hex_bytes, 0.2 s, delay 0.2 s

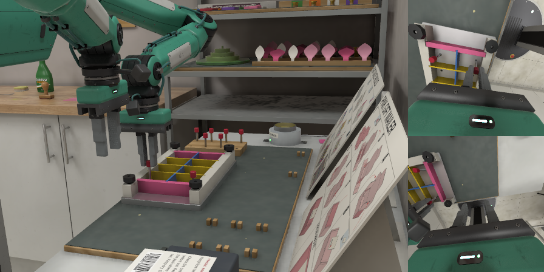R -192 232 838, 0 100 1, -31 1 -95, 40. L -141 318 1007, 1 100 0, -95 1 30, 13. Base. Camera 1231, -1 25 97, 100 4 0

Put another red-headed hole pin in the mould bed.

800800800800800800A328057FC84A7E87ED800E89800800800
